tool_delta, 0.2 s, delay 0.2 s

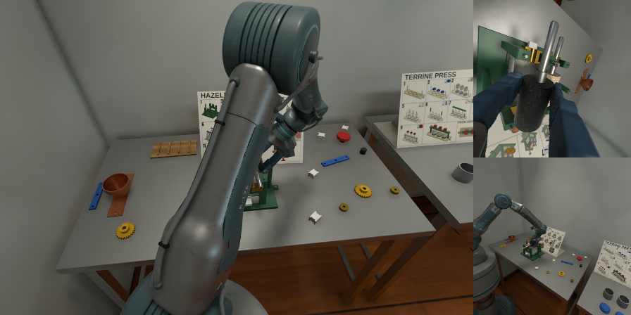R 32 541 577, -65 76 -7, -76 -65 -8, 51. Base. Camera 713, -1 67 74, 100 2 0

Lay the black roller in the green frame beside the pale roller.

R500498504501500500490 B500500500
